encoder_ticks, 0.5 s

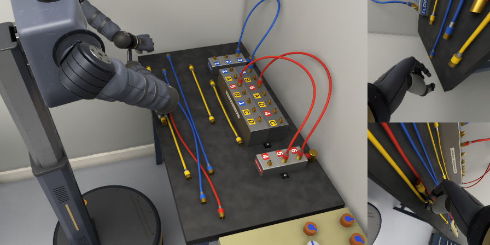R joints 43 -12 -105 71 21 -110 93, 344 52 868, -17 -50 -85, 98 -19 -8, 0, tips 14 38 125, 16 57 127, 7 44 66, -10 41 59, -21 40 53. L joints 11 68 -61 109 -16 -62 56, 415 452 910, 12 66 -75, -98 17 0, 10, tips 15 -29 124, 15 -64 125, 7 -44 74, -10 -40 66, -21 -39 60. Torso joints 880. Base. Camera 8 -914 1888, 28 63 -72, 91 -41 0
2541,1917,857,2860,2287,796,3105,0,14,38,125,16,57,127,7,44,66,-10,41,59,-21,40,53,2178,2826,1352,3285,1870,1343,2689,10,15,-29,124,15,-64,125,7,-44,74,-10,-40,66,-21,-39,60,880,0,0,2048

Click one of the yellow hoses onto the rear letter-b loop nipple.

2501,1992,920,2981,2184,808,3127,0,16,49,122,18,43,123,7,44,67,-10,41,58,-21,41,53,2177,2805,1348,3296,1862,1314,2682,10,15,-29,124,15,-65,125,7,-43,74,-10,-40,65,-21,-39,60,880,0,0,2048
